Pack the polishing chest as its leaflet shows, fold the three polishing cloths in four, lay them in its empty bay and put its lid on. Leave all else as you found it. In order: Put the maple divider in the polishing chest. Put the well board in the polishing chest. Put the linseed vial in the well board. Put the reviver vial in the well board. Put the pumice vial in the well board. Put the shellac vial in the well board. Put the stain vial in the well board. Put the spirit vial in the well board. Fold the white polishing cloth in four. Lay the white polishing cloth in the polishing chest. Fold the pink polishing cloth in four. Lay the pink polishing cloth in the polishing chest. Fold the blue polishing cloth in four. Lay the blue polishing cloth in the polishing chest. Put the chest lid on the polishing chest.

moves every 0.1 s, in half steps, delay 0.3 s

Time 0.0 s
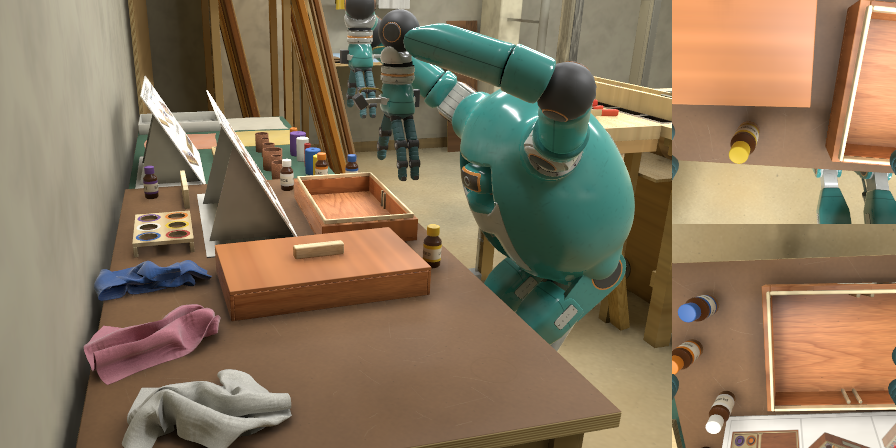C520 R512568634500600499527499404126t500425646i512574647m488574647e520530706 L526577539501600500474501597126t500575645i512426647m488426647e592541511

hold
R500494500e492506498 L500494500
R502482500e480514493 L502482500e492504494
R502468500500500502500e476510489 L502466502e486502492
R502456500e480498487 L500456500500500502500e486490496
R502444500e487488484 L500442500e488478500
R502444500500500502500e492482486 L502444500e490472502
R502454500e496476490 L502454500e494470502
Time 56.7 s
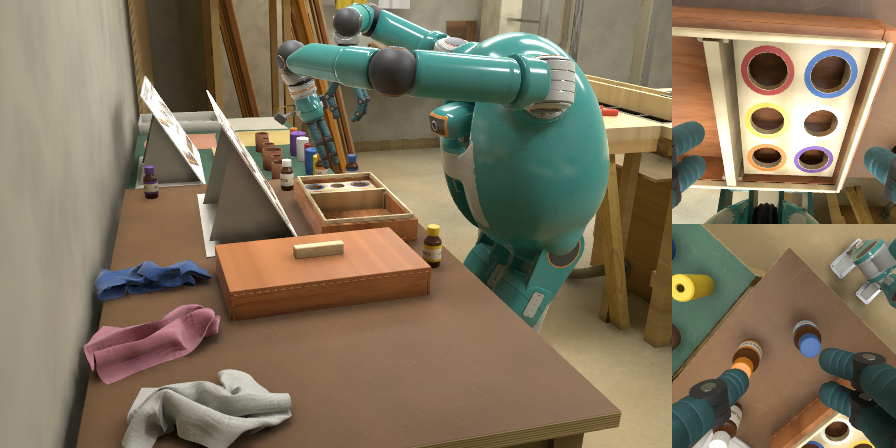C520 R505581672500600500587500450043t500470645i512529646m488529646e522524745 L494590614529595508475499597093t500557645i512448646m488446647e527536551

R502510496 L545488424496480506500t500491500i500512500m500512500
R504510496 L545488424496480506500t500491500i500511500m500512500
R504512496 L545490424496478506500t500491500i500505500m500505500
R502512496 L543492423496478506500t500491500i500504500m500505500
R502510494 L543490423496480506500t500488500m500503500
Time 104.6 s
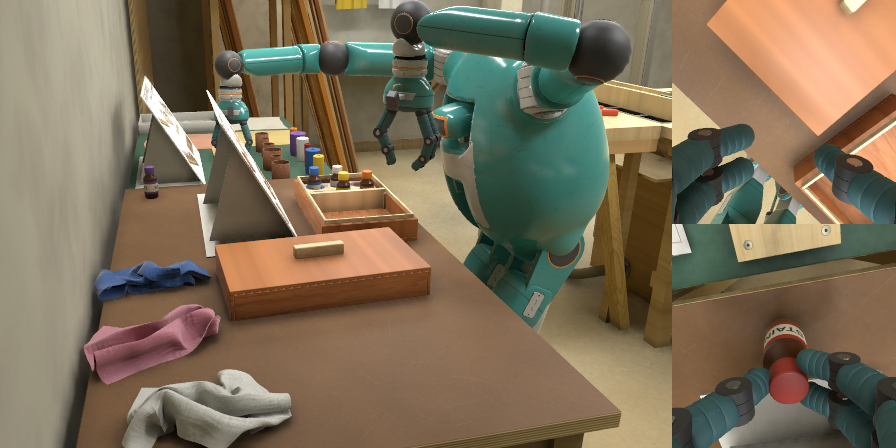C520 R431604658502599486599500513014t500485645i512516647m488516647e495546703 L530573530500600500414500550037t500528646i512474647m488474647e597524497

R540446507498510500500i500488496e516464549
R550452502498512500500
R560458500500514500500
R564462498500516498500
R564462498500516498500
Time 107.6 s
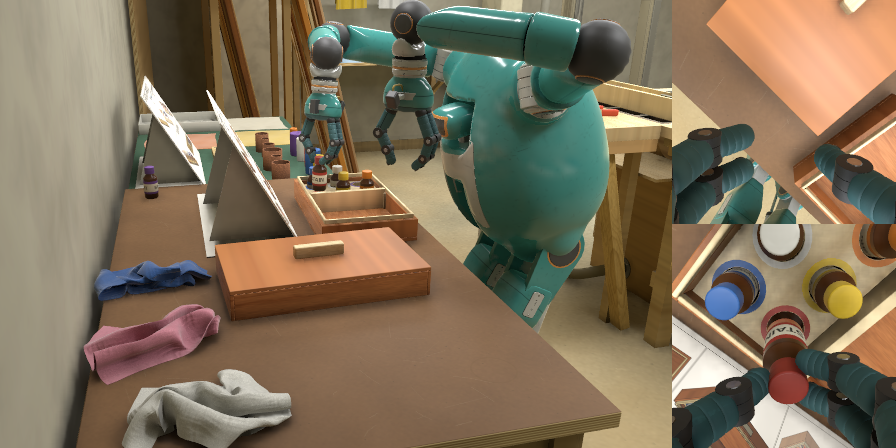C520 R489594611493599488586500450014t500485645i512515647m488515647e495534693 L530573530500600500414500550037t500528646i512474647m488474647e597524497

R502500502
R502504502
R502508502
R502510500
R502510500
R500512500t500515494m500484493
R500512500
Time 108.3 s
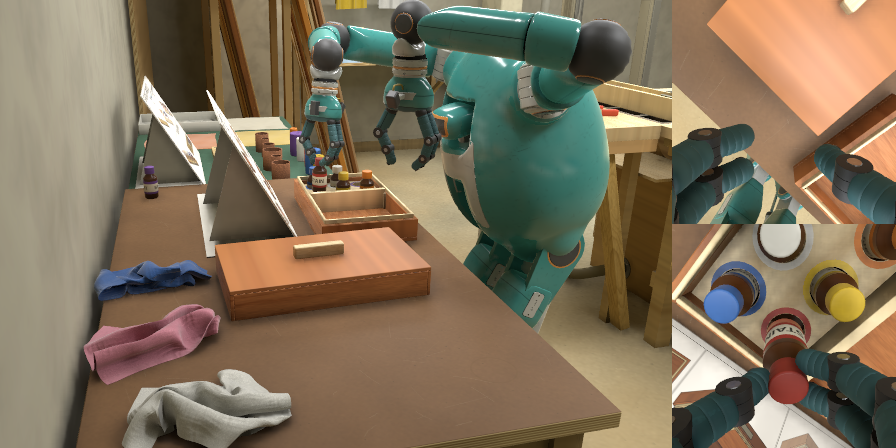C520 R489595611493599488586500450014t500485645i512515647m488515647e495535693 L530573530500600500414500550037t500528646i512474647m488474647e597524497

R500510500
R500510500
R500510500
R500510500
R500510500
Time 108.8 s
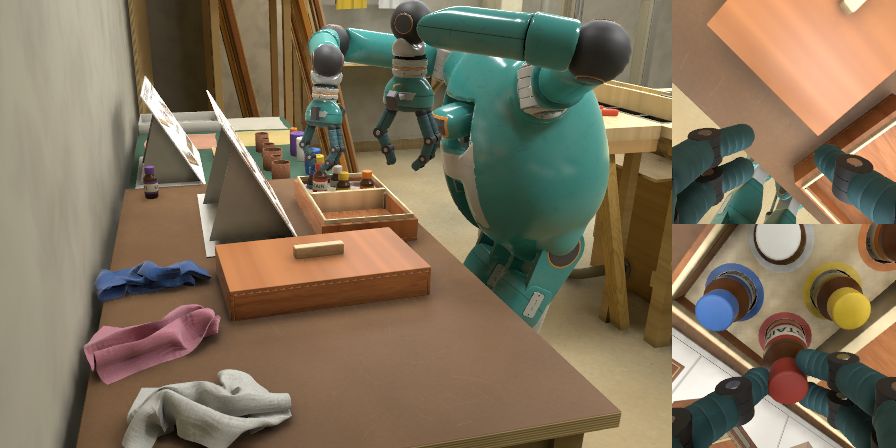C520 R489598611493599488586500450014t500484646i512515647m488515646e495537693 L530573530500600500414500550037t500528646i512474647m488474647e597524497

R500512500
R500512500
R500510500
R500510500
R500510500
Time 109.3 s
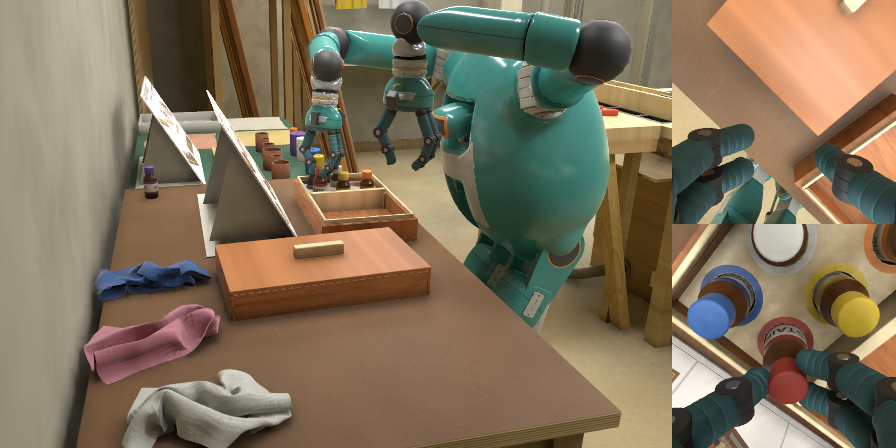C520 R489601611493599488586500450014t500484646i512515647m488515646e495538693 L530573530500600500414500550037t500528646i512474647m488474647e597524497

R502510500
R500508500
hold
R500500500
hold
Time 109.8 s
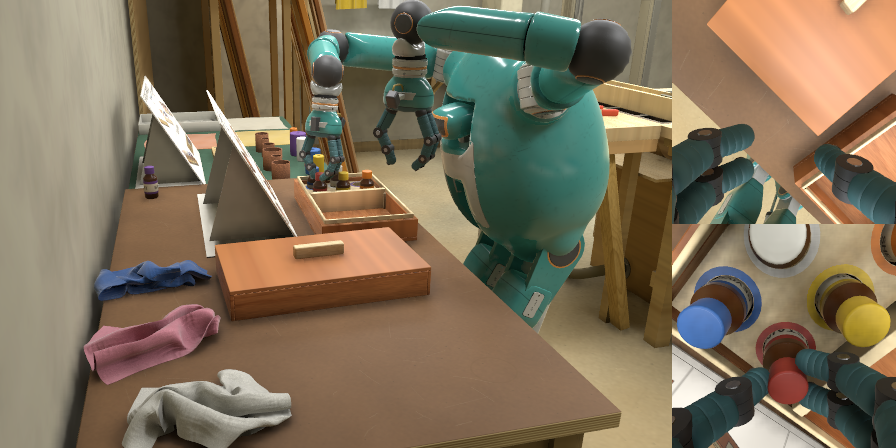C520 R489604611493599488586500450014t500484646i512515647m488515646e495540693 L530573530500600500414500550037t500528646i512474647m488474647e597524497

hold
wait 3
Rt500508497i500495498m500491497
Rt500499500i500499500m500499500
Rt500499500i500502500m500502500
Rt500498500i500503500m500503500
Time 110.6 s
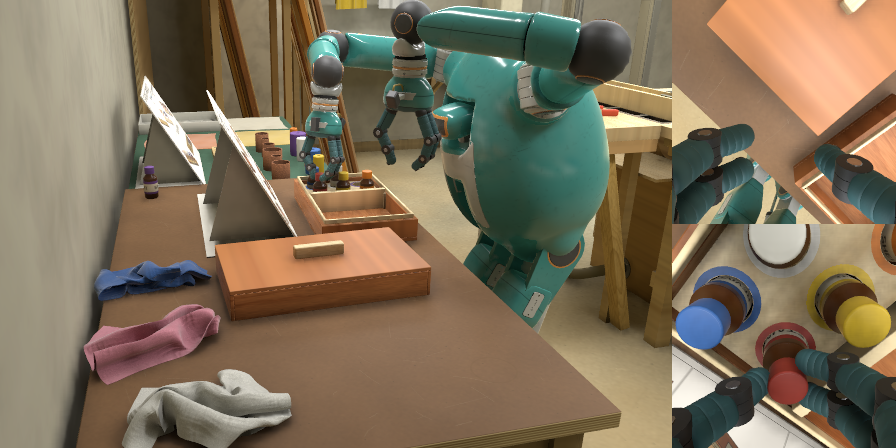C520 R489604611493599488586500450014t500484646i512515646m488515646e495540693 L530573530500600500414500550037t500528646i512474647m488474647e597524497

Rt500497500i500504500m500504500
Rt500492500i500508500m500508500
Rt500491500i500509500m500510500
Rm500507500
Rm500503500
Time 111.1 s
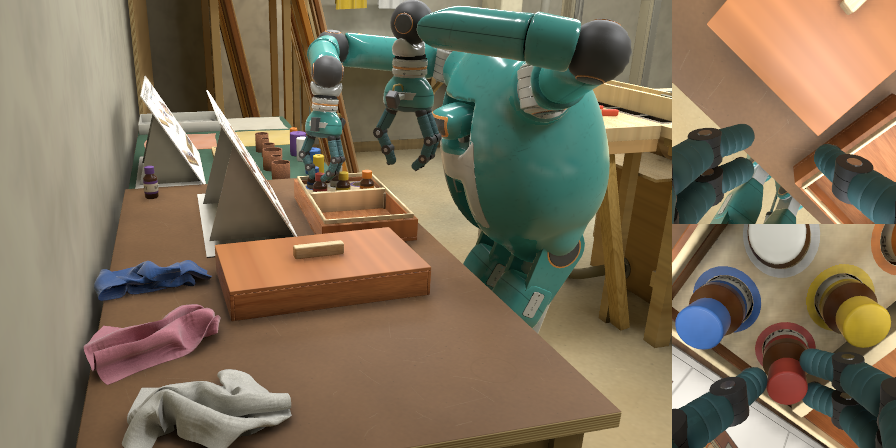C520 R489604611493599488586500450024t500479646i512520647m488520647e495540693 L530573530500600500414500550037t500528646i512474647m488474647e597524497

hold
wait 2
R500482500
R500460502
R500438506
R500428512
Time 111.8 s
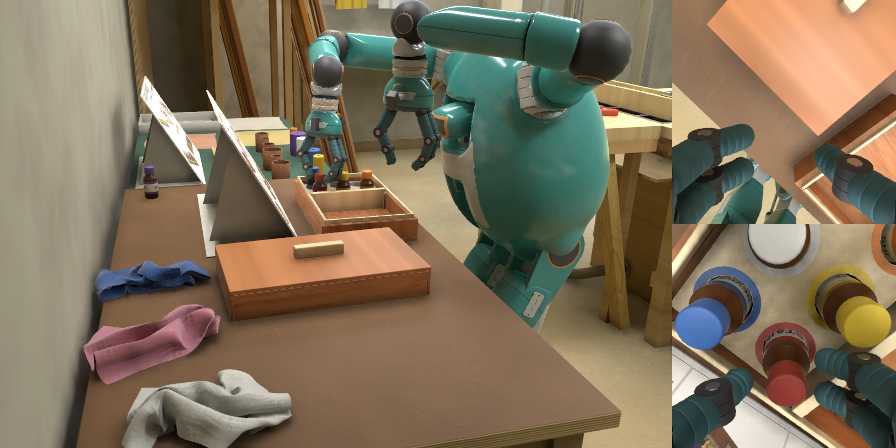C520 R489603611493599488586500450037t500472646i512527647m488526647e495539693 L530573530500600500414500550037t500528646i512474647m488474647e597524497

R499426524500504502500
R499432536500510502500
R496440552500514502500
R496448564498518502500e520466561
R496452570498520500500
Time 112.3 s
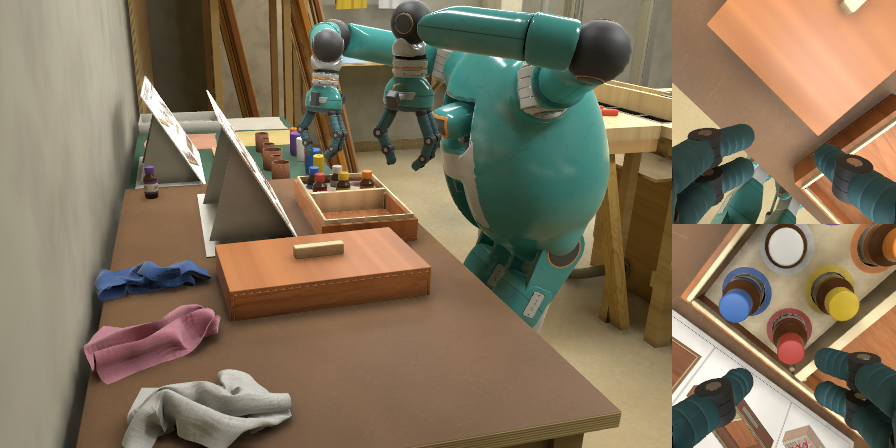C520 R489586615492599488585501448037t500472646i512527647m488526647e497530698 L530573529500600500414500550037t500528646i512474647m488474647e597524497

R495452572498520500500
R495452572498520502500
R495452572500518502500
R497452572500518500500
R495452572498520502500
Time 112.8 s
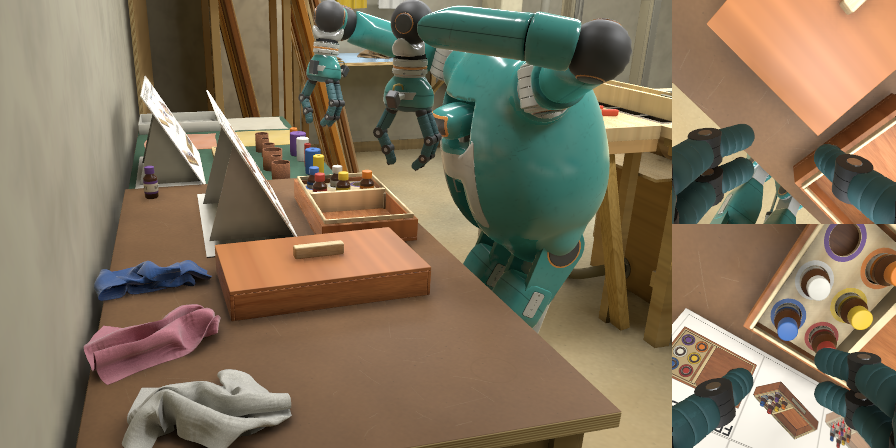C520 R488572633488598487575500434037t500472646i512527647m488526647e503523716 L530573530500600500414500550037t500528646i512474647m488474647e597524497

R495452572498520502500
R495452572500520500500e540482551
R495452572500520502500e542482550
R496454570498518502500e542486544
R496462556498514502500
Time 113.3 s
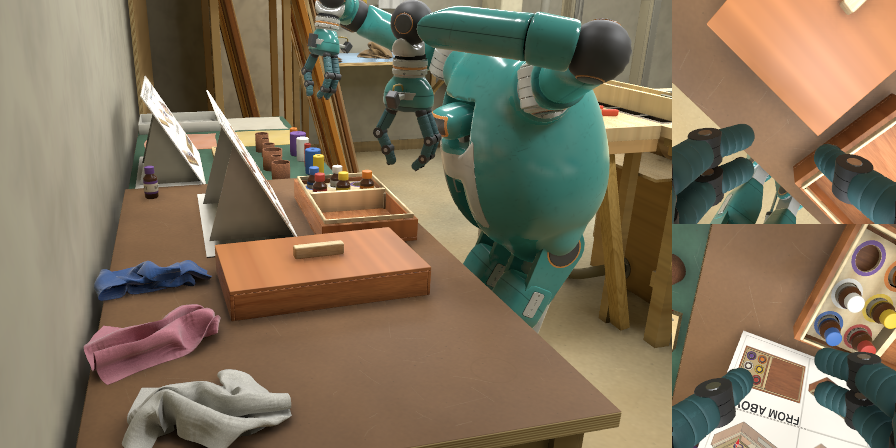C520 R486558653484598488562500422037t500472646i512527647m488526647e513518732 L530573530500600500414500550037t500528646i512474647m488474647e597524497

R499474540500510500500
R499486522500506500500
hold
hold
hold
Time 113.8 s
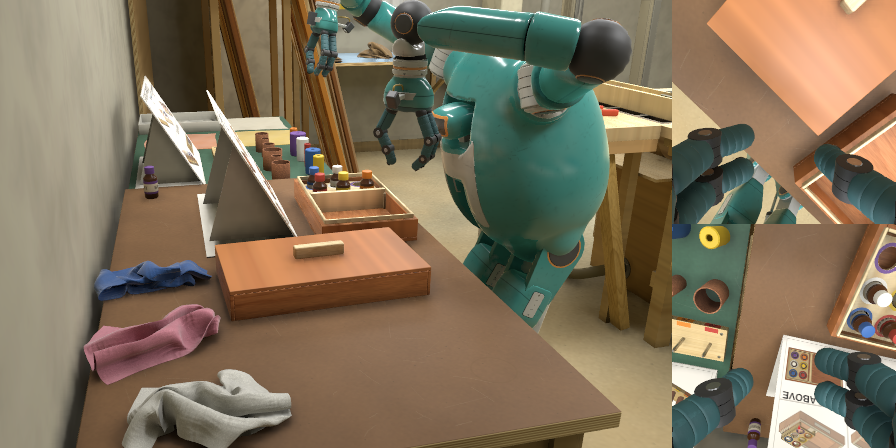C520 R485548668482598489551500414037t500472646i512527647m488526647e521516740 L530573530500600500414500550037t500528646i512474647m488474647e597524497

B501500504
B504498514
B508497529
B513496544
B516495556
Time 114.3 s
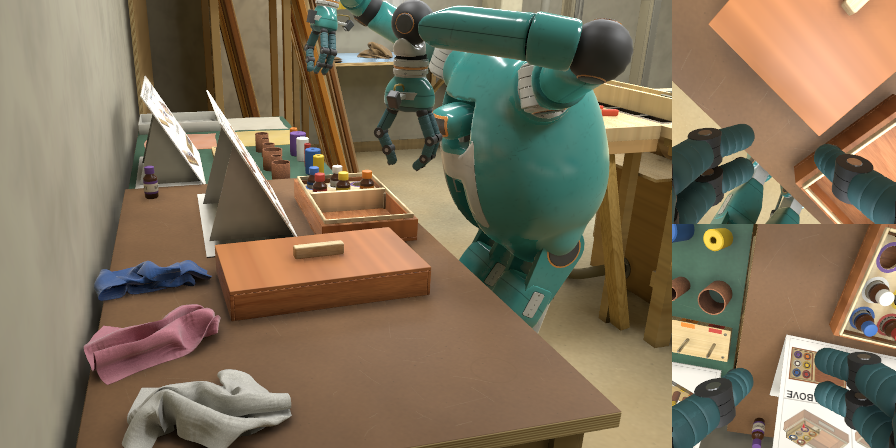C520 R484548665482598488553500415037t500472646i512527647m488526647e519516739 L532573528500600500412500548037t500528646i512474647m488474647e599524497

B518493565
B520493570
B521493571
B520494568
B517495562
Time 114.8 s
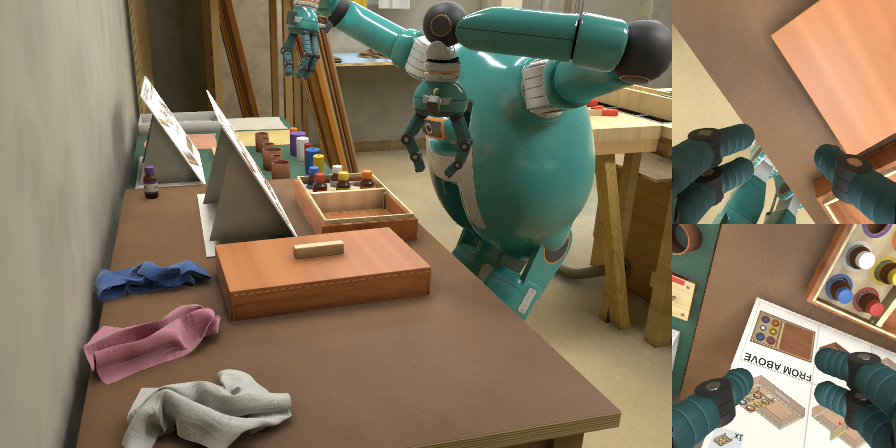C520 R470548637485598485571500430037t500472646i512527647m488526647e489516719 L548573515500600500404500527037t500528646i512474647m488474647e619524500

B515495552
B511496540
R500498502 B507497526
hold
hold
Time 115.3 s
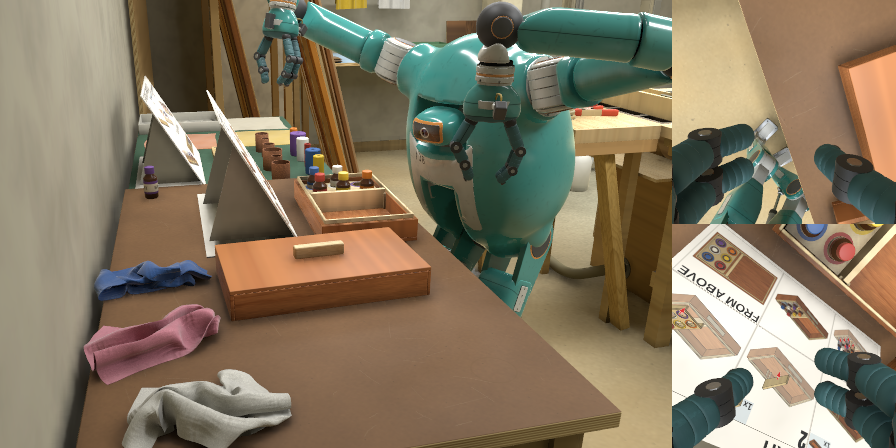C520 R463548610489598482584500445037t500472646i512527647m488526647e464516693 L564573506500600500400500507037t500528646i512474647m488474647e638524506

hold
hold
hold
hold
hold
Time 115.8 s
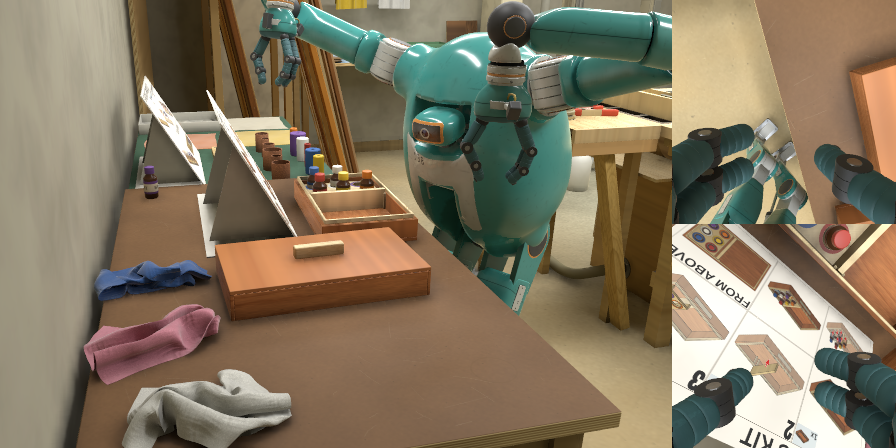C520 R463548610488598482584500446037t500472646i512527647m488526647e463516691 L565573506500600500400500506037t500528646i512474647m488474647e640524507

hold
R486498513500502500500t500499500i500501500m500501500
R469496527500506500500
R450494542500508500500
R438492554500510500500m500501500
R434490560500512500500
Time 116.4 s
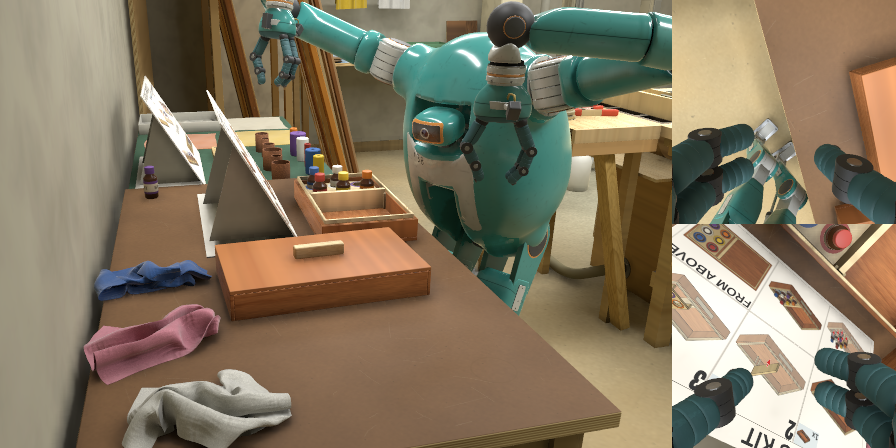C520 R460548612488598482583500444038t500472646i512527647m488527647e463517693 L565573506500600500400500506037t500528646i512474647m488474647e640524507

R432490560502512500500
R432490558502512500500
R432490558500512500500
R430492556500512500500
R428494551502512500500
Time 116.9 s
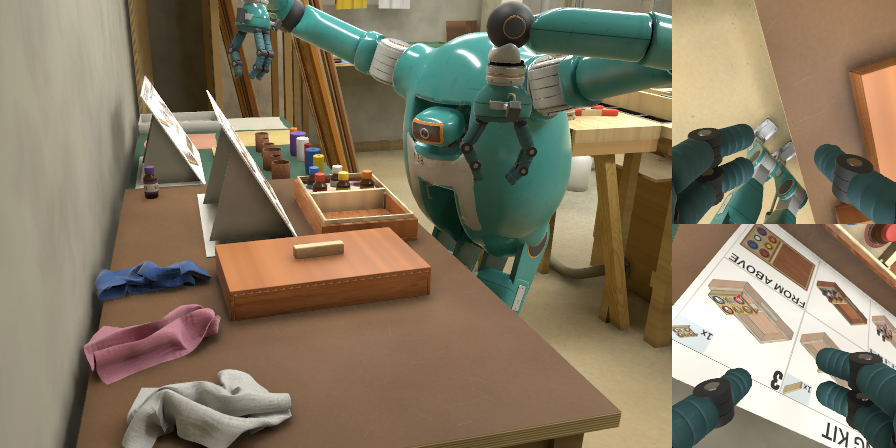C520 R444546626487598484577500437039t500471646i512528647m488528647e467519703 L565573506500600500400500506037t500528646i512474647m488474647e640524507

R424496541502508502500
R421500529502504502500e494498488
R415504521
R411506515
R414514509
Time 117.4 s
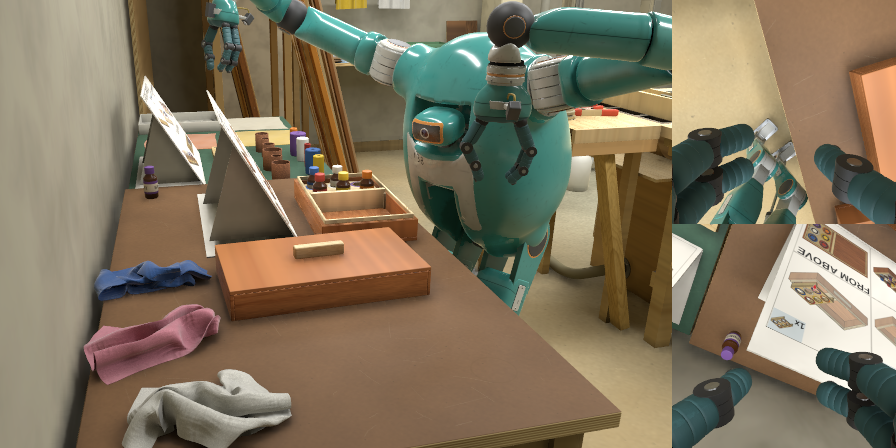C520 R424544639486598485571500430039t500471646i512528647m488528647e467520705 L565573506500600500400500506037t500528646i512474647m488474647e640524507

R418520505
R428534499
R440548492
R451564484
R457574480
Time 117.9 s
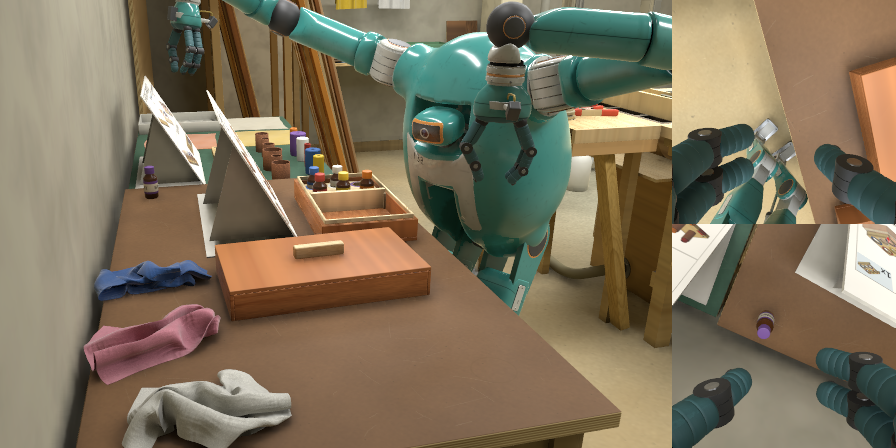C520 R401548642486598485571499430039t500471646i512528647m488528647e461522693 L565573506500600500400500506037t500528646i512474647m488474647e640524507

R461578481
R465578481e487524476
R471582485
R478584489
R484586493
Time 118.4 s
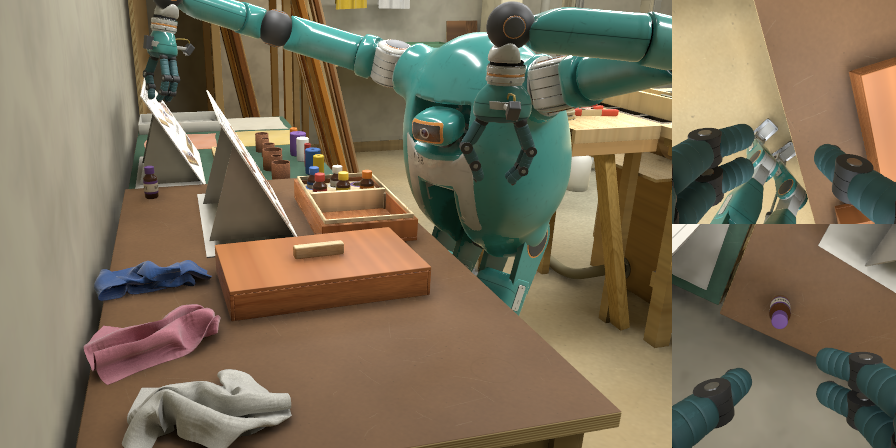C520 R388566638486598485571500430039t500471646i512528647m488528647e457529685 L565573506500600500400500506037t500528646i512474647m488474647e640524507

R490586496
R492572496
R494550498
R498524498
R500508500
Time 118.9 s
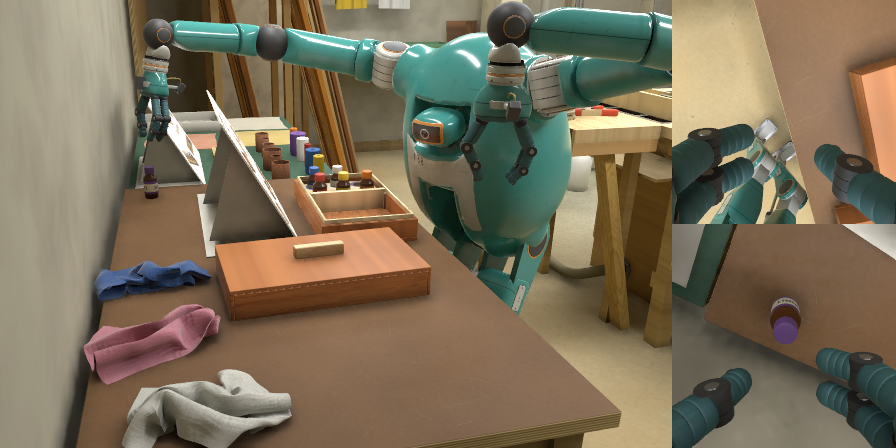C520 R383590635486598485571500429039t500471646i512528647m488528647e455538684 L565573506500600500400500506037t500528646i512474647m488474647e640524507

R500500500
hold
hold
R500506500
R500512500
R500520498
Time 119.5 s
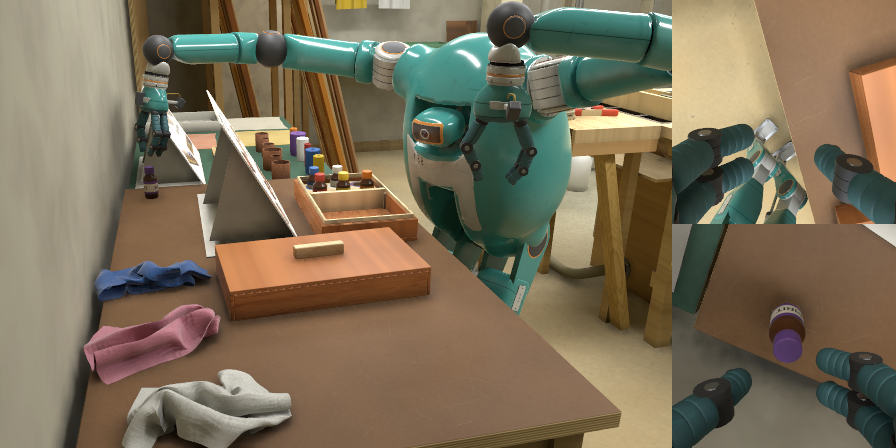C520 R383594635485598485571500429039t500471646i512528647m488528647e455540684 L565573506500600500400500506037t500528646i512474647m488474647e640524507

R498524498
R498526498
R498526498
R498528498
R498526498
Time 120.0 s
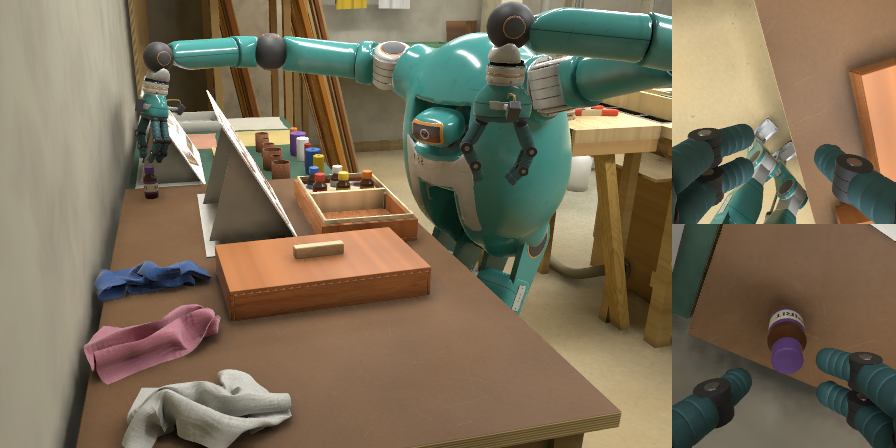C520 R383600635485598485571500429039t500471646i512528647m488528647e455542683 L565573506500600500400500506037t500528646i512474647m488474647e639524507

R500522498e500502496
R500516498
hold
hold
R500500502
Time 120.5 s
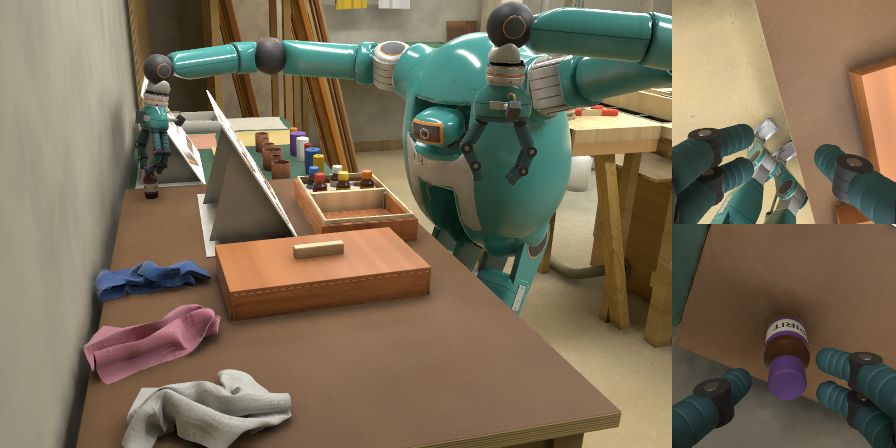C520 R382605634485598485571500429039t500471646i512528647m488528647e454544682 L565573506500600500400500506037t500528646i512474647m488474647e640523507

hold
R500500500t500505500i500496500m500495500
Rt500506500i500495500
Rt500506500i500495500m500495500
Rt500506500i500495500m500494500
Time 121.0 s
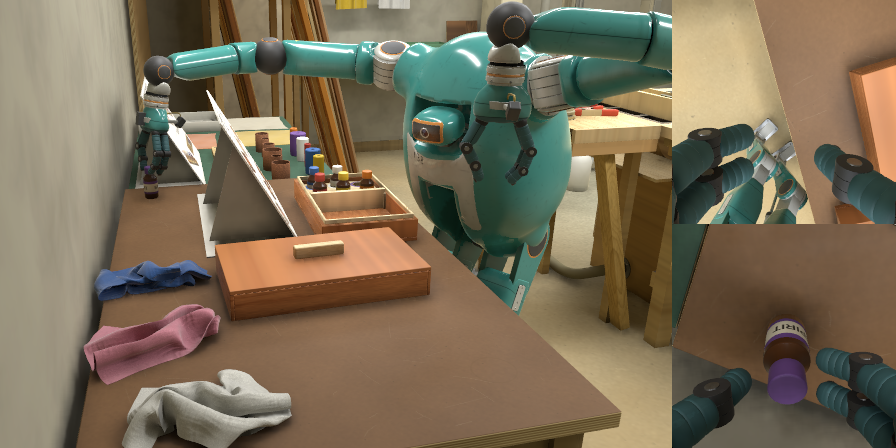C520 R382606634485598485571500429035t500473646i512526647m488526647e454544682 L565573506500600500400500506037t500528646i512474647m488474647e640523507

Rt500506500i500495500m500495500
Rt500506500i500495500m500494500
Rt500506500i500495500m500494500
Rt500506500i500495500m500494500
Rt500501499i500495500m500499499
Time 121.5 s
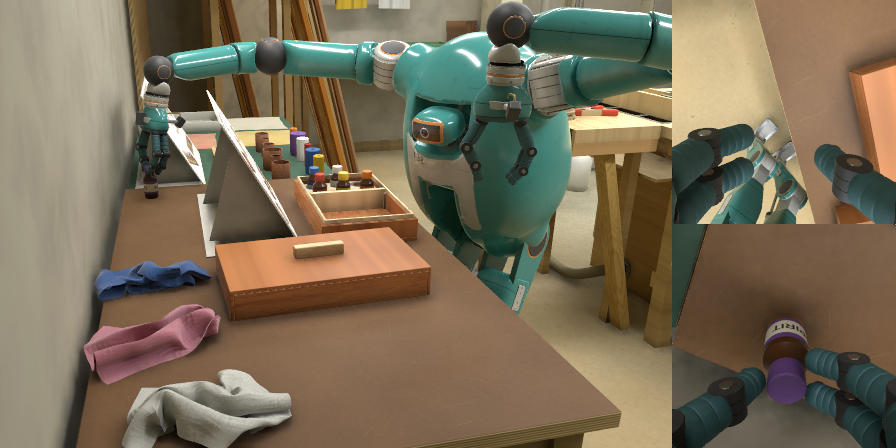C520 R382606634485598485571500429019t500482646i512519647m488518647e454544682 L565573506500600500400500506037t500528646i512474647m488474647e640523507

Rt500503499i500499500m500497499
Rt500509496i500495498m500493497
Rt500515494i500492496m500489496
hold
Ri500492497
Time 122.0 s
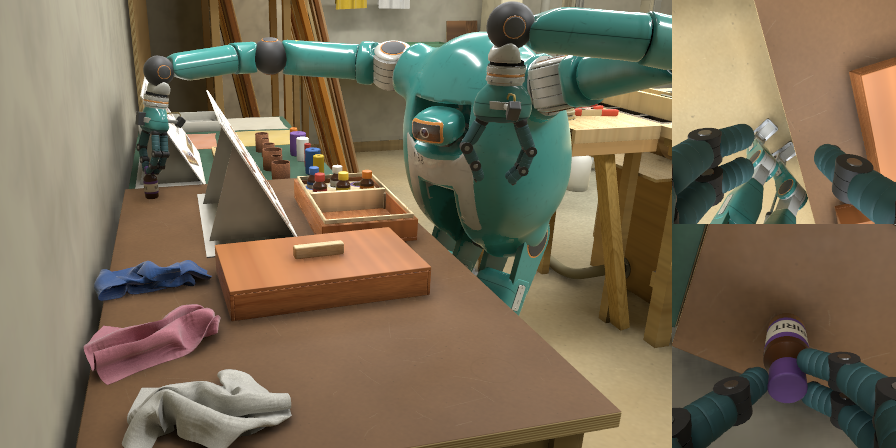C520 R382606634485598485571500429016t500483646i512516647m488517647e454544682 L565573506500600500400500506037t500528646i512474647m488474647e640524507

hold
Rm500489496
hold
R500496500
R502480502
R502460502
R504436502
R506420504i500491497m500488496
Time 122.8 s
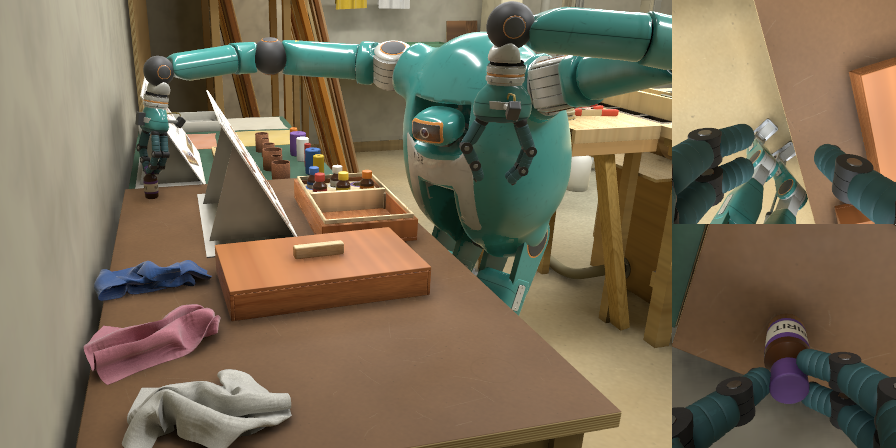C520 R382606634485598485571500429014t500485646i512516646m488517647e454543683 L565573506500600500400500506037t500528646i512474647m488474647e640524507

R508412506t500515494i500490497m500487496
R508412504t500516493i500489496m500486495
R508412504t500517493i500488496m500485495
R510412508
R517416515e510458508
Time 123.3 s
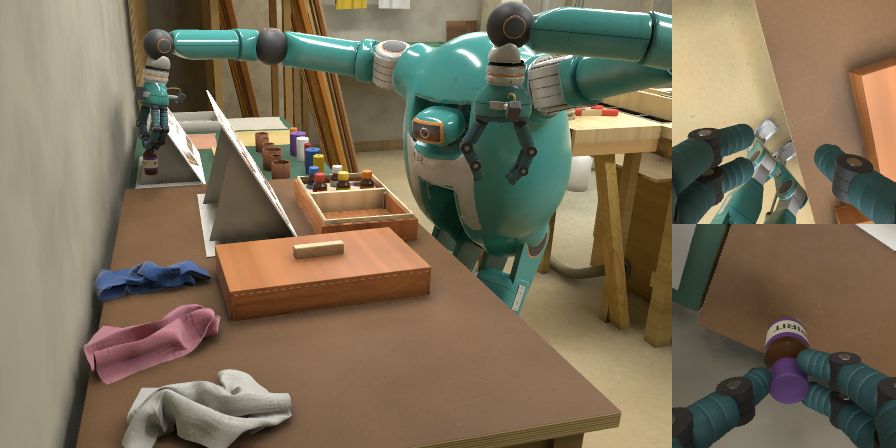C520 R384586635485598485571500429014t500485646i512516646m488517647e456535684 L565573506500600500400500506037t500528646i512474647m488474647e640523507

R523420517
R531422521
R535424525
R539430529
R543436530
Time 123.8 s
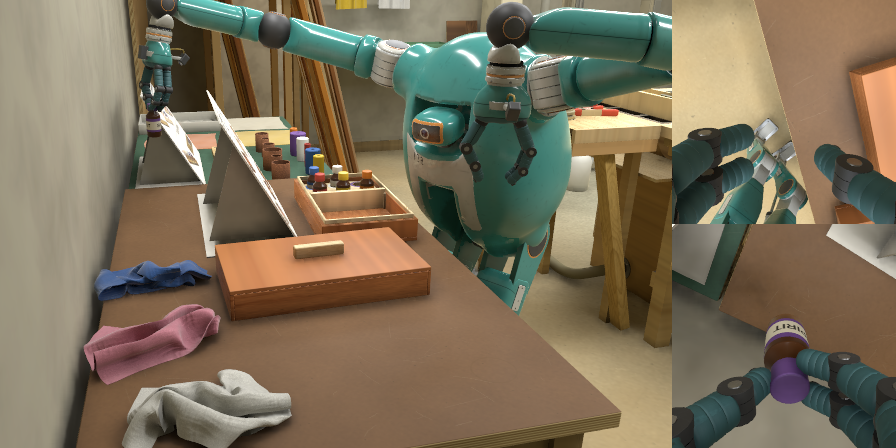C520 R389561639485598485571500429014t500485646i512515646m488517647e458526687 L565573506500600500400500506037t500528646i512474647m488474647e640524507

R551450532
R561466536
R569480538
R575492537
R579500525
